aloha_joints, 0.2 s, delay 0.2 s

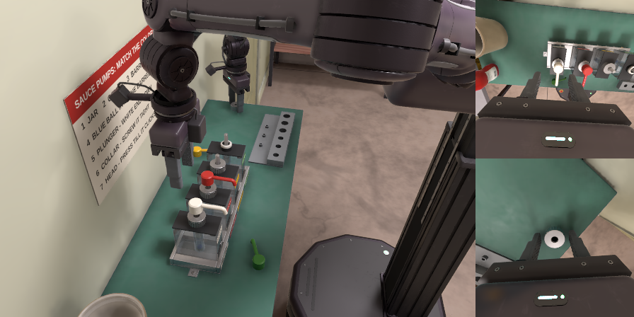R joints 87 40 -125 74 -53 7 -91, 529 -303 756, 0 0 -100, 62 -78 0, 51. L joints 125 55 -128 101 -78 17 -48, 484 319 993, 0 0 -100, 0 -100 0, 51. Torso joints 728. Base. Camera 277 792 1434, 17 -76 -63, -98 -22 0
[2.185, 0.952, -2.238, 1.763, -1.354, 0.303, -0.840, 0.46, 1.523, 0.692, -2.182, 1.294, -0.933, 0.125, -1.583, 0.47, 0.728, 0.000, 0.000, 0.000]

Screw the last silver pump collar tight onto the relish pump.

[2.185, 0.952, -2.238, 1.762, -1.354, 0.303, -0.840, 0.46, 1.524, 0.691, -2.182, 1.293, -0.934, 0.126, -1.583, 0.29, 0.728, 0.000, 0.000, 0.000]
